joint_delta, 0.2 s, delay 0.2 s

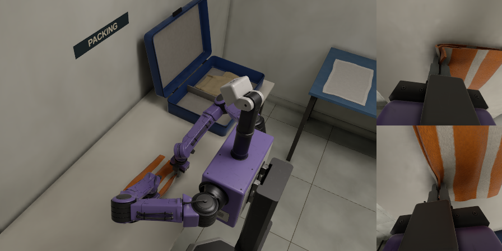R joints 71 43 71 115 -100 -81 19, 384 -128 22, 10 -1 -100, 99 -7 10, 9. L joints 89 32 53 109 52 63 -29, 408 115 20, 9 -1 -100, 99 -13 9, 8. Torso joints 832. Base. Camera -163 884 1535, 32 -64 -70, -87 -49 5

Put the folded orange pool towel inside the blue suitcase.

R538513508524551474516497 L540515511526529531492498 B500500500
